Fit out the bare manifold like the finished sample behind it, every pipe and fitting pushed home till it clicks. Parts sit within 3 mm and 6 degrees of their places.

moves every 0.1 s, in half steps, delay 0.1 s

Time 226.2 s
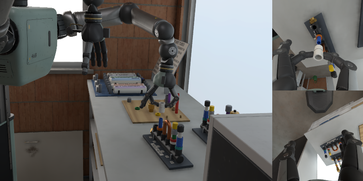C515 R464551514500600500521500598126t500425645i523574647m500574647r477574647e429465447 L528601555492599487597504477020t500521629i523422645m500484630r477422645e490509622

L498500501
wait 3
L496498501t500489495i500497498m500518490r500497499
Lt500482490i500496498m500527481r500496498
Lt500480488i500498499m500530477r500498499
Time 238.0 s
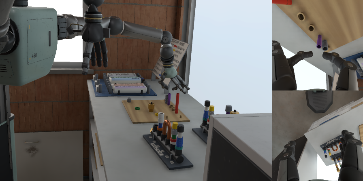C515 R464551514500600500521500598126t500425645i523574647m500574647r477574647e429465447 L553617684517597517417505556024t500522629i523399631m500481631r477397629e470527663

hold
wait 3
L497496497
L496496495
hold
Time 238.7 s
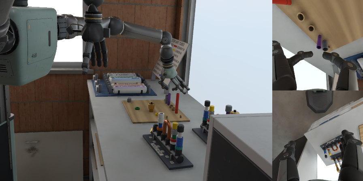C515 R464551514500600500521500598126t500425645i523574647m500574647r477574647e429465447 L553617684518597517417505556024t500522629i523399631m500481631r477397629e470527663

hold
hold
hold
L496498499
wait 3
L497510499
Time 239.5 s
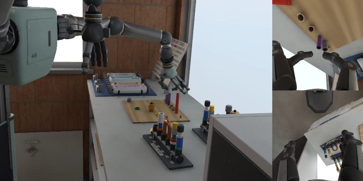C515 R464551514500600500521500598126t500425645i523574647m500574647r477574647e429465447 L553617684518597517417505556024t500522629i523399631m500481631r477397629e469527664

L497524499501500502500
L497534499e517512482
L497536499
L496528499
